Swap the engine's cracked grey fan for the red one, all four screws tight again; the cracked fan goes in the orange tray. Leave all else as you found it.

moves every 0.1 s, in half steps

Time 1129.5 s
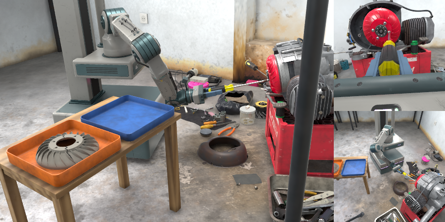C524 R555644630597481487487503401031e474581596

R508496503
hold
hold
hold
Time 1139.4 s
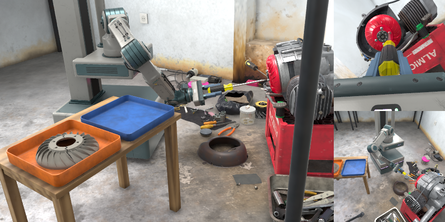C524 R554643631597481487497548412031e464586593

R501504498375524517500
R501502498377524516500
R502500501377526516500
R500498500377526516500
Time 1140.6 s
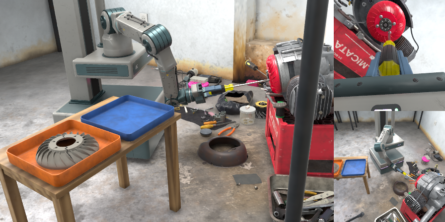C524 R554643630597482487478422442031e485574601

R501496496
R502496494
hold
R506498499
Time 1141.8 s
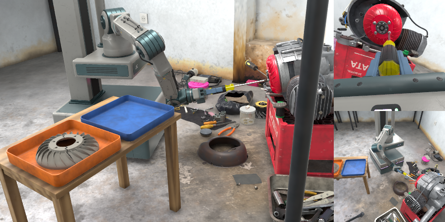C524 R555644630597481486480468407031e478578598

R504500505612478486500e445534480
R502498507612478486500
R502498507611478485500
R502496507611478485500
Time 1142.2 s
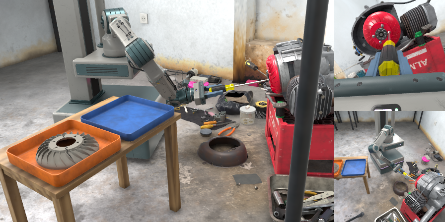C524 R555644631597481486495544410031e468585594

R504496505612476483500
R502494504612476483500
R502494504612476483500
R502492504609476483500e451528495
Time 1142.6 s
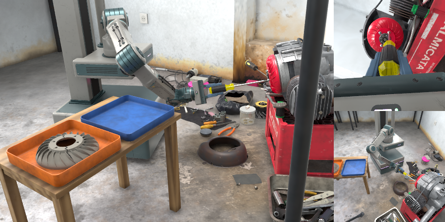C524 R555643632597482486513594468031e458591592

R502492501610476482500e451532498
R502492501610476482500e454532500
R501492498610478482500e458530502
R501492498603480484500
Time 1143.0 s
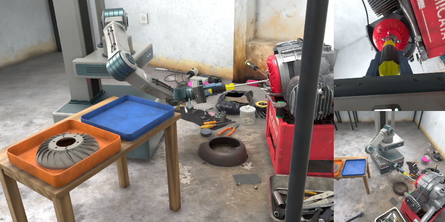C524 R555642632598483486522587544031e449597592

R501494498568486487500
R500496500529494492500
R493498502
R488500503491500498500
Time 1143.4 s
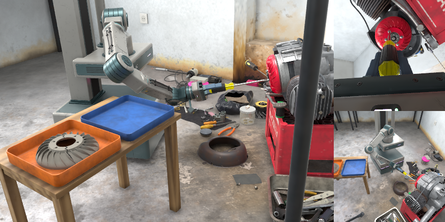C524 R554642632597482487523575562031e445598592

R487504500451510505500
R494502498407518512500
R501502496382524515500
R502502494377524516500
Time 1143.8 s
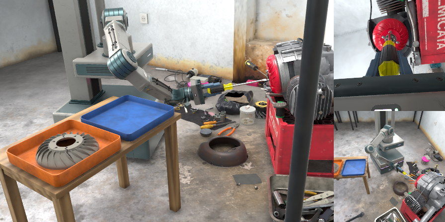C524 R553642631597481487521597514031e450595591

R504502495375524517500
R501502496375524517500
R501502496375526517500
R501502496377526516500
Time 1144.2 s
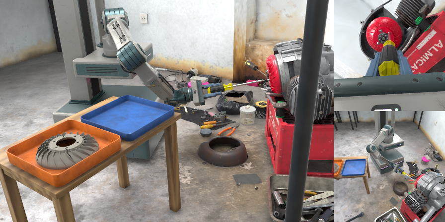C524 R553643630597481487502566425031e460587592

R502502497377524516500
R502502497375524517500
R501500498375524517500
R500500500375526517500
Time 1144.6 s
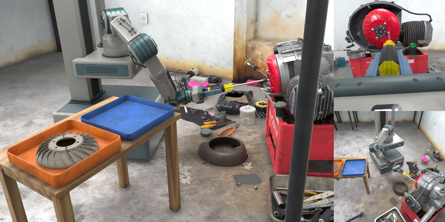C524 R554643630597481487484485402031e471581594

R500500500377526516500e552476520
R502500501382524515500
R504498498416516511500
R506498499452510506500
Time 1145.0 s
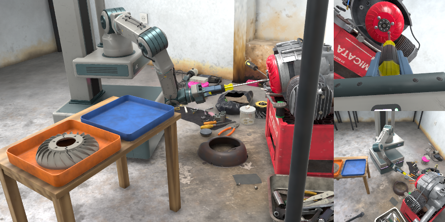C524 R554643630597481487477425438031e481576599

R506500499
R503502502494502501500
R503500502
R504500505
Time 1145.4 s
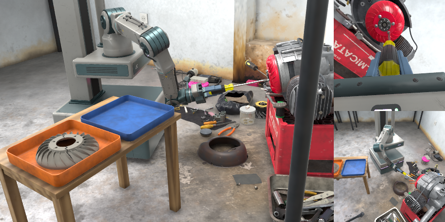C524 R554643630597480486476422442031e483576600

R504502505
R504502505
R505502504
hold
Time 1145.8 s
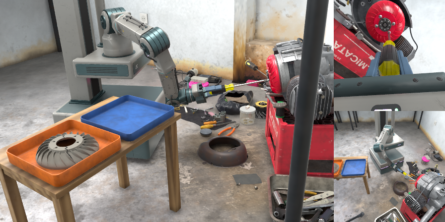C524 R555643631597480485476422442031e483577600

R503500500
R504496495
R504496495
hold
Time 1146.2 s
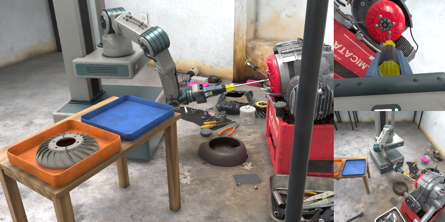C524 R555643630597481486476422442031e483576600

R503498500
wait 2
R503500500542490495500
R503500502585482488500
R505502504611478485500
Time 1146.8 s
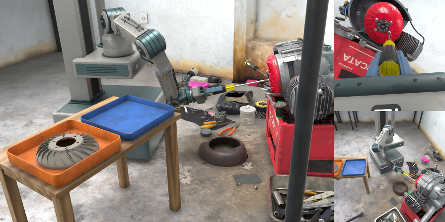C524 R555643630597481486478450416031e479578598

R504500505612478486500e443536479
R504500505612476486500
R504498505612476486500
R502498507611478485500
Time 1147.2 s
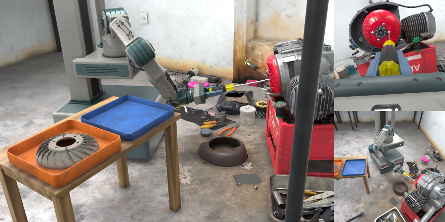C524 R555644631597481486491526404031e468584594

R502496507611478485500
R502494507612476483500
R502494504612476483500
R502492504612476483500
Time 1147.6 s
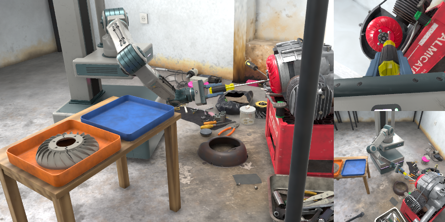C524 R556643632597482486509586450031e459590592

R500492503612476483500e450530496
R502492501610476482500e448532498
R500492500610476482500
R500492500610478482500
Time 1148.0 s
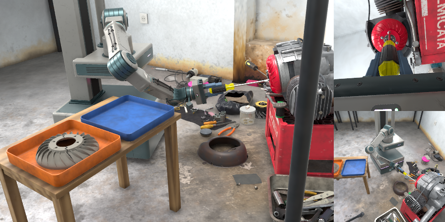C524 R555642632597482486521594526031e450596592

R501492498603480484500
R501494498568486487500
R500496500
R493498502
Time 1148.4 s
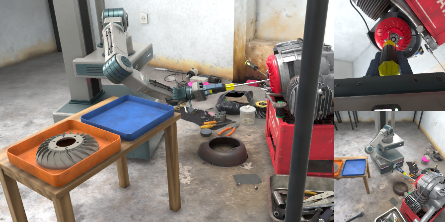C524 R555642632597482486522575562031e445599592

R486500502491500498500
R488504499452510506500
R497504498407518512500
R501504498382524515500
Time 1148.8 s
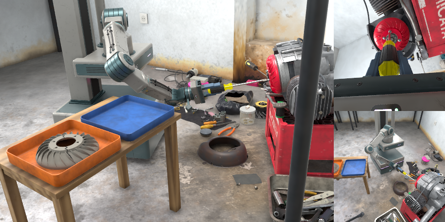C524 R554642632597481487522595524031e447597592

R501504496377524516500
R501504498375524517500
R502504497375524517500
R502504497375526517500
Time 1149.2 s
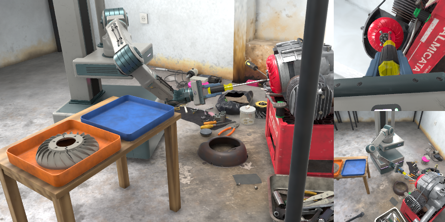C524 R554643631597481487508580441031e456590592

R502504497377526516500
R502502497375524517500e547472508
R501502498375524517500
R501500498375524517500
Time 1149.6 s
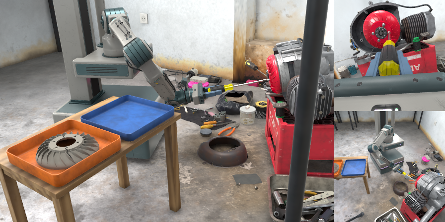C524 R554644630597481487488507401031e466584593

R502500501377524516500
R502500501377524516500
R500500500382524515500
R503498500416518511500
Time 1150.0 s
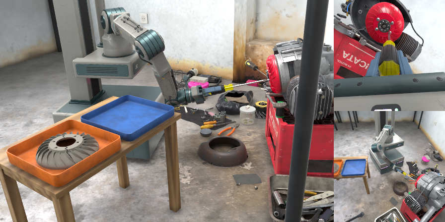C524 R554644630597481487477431432031e478578597

R506498499452510506500
R504498498
R501498496494502501500
hold
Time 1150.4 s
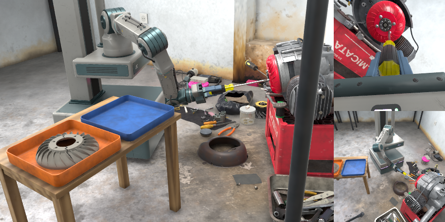C524 R554643630597481487477422442031e481576599

R501496496
R501496496
R501496496
R501496496
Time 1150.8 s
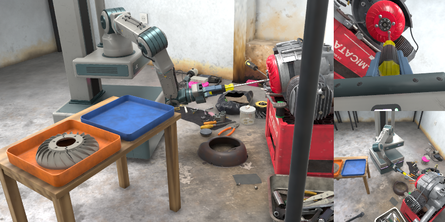C524 R555643629597482487477422442031e481576599

hold
R504498498
R508500503
hold
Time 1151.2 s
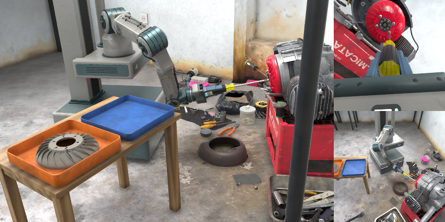C524 R555643630597481487477422442031e481575599

R503500502
hold
hold
R503500502543492493500
R504502505585484488500
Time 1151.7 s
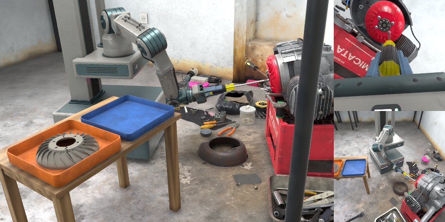C524 R555643630597481486477434428031e480577598

R504502505611478485500e444534477
R504500505612478483500
R504500505612478483500
R502498507611478485500
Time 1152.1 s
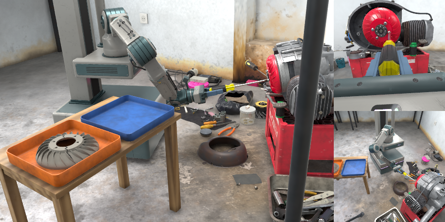C524 R556644631597481486487507401031e470584594

R502496507611478485500
R501496506611478485500e449534491
R502496504612478483500
R502494504612476483500
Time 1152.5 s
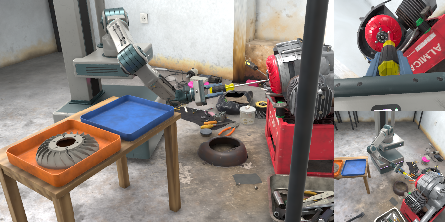C524 R556643632597482486504575434031e460590592

R500492503612476483500
R500492503610478482500
R502492501610478482500
R500492500610478482500e455532503
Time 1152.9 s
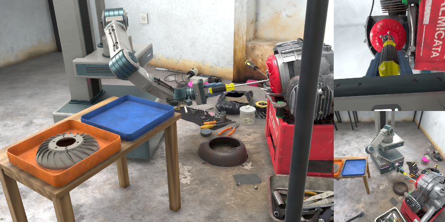C524 R556642632597482486519598506031e451595592

R500492497610478482500e454532504
R500494497605480483500e459532507
R501496498568486487500
R500496500529494492500
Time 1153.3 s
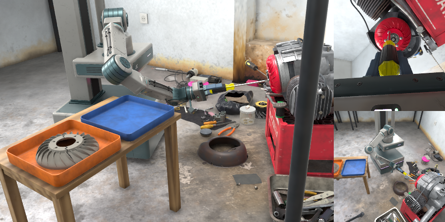C524 R555642631598482486522575562031e443600593

R494498501
R486500502491502498500
R488504499451510505500
R495502496407520512500
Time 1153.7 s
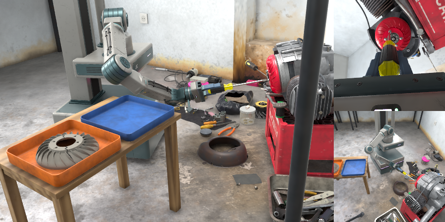C524 R554642632597481487523587544031e443600592

R501502496381524516500
R501502496377524516500
R501504496375524517500
R502504497375524517500
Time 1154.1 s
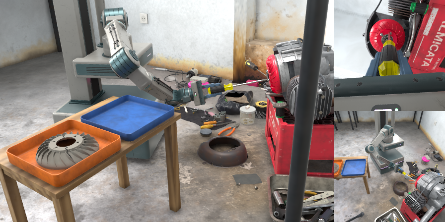C524 R554643631597481487512591460031e452593592

R502502497375526517500
R502502494377526516500
R501502496377526516500
R500502497377524518500
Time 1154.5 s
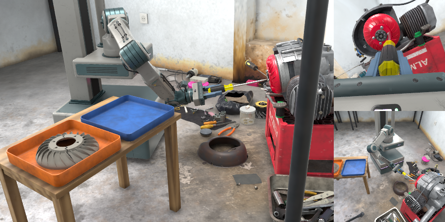C524 R554643630597480486492528404031e462587592

R500500500377524518500e550468511
R502498501375524517500
R502500501377526516500
R503500500382524515500
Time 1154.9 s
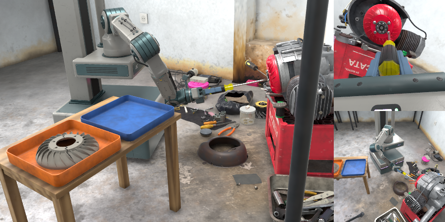C524 R554643630597481486478445419031e473580595

R503500500416518511500
R506498499452510506500
R504500501482504504500
R503500502
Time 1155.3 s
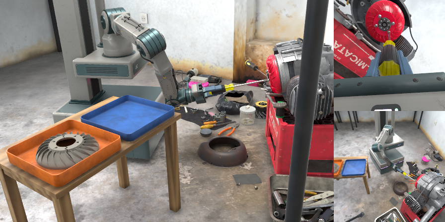C524 R555643630597481486476422442031e479577598

R502500504
R504502505
R504502505
R502502504
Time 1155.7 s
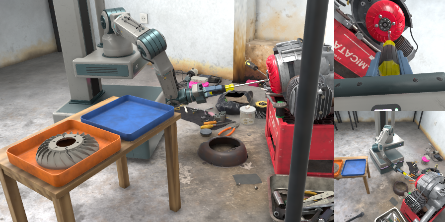C524 R555643630597481486476422442031e480578598

R501502506
hold
R503498500
R506496495
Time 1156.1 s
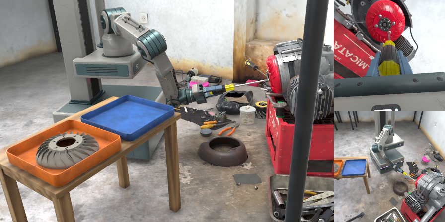C524 R555643630597481485476422442031e480578599

hold
R501498498
hold
hold
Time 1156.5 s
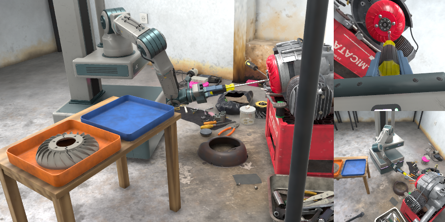C524 R555643630597481486477422442031e480577598

R503500500542490495500
R503502502585482488500e458526482
R505502504611478485500
R504502505612478486500
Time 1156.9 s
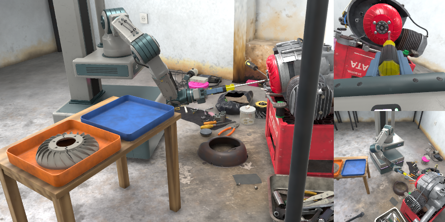C524 R556644630597481486480468407031e473581596

R504500505612478486500
R502500507611478485500e449536488
R502498507611478485500
R502496507611476485500
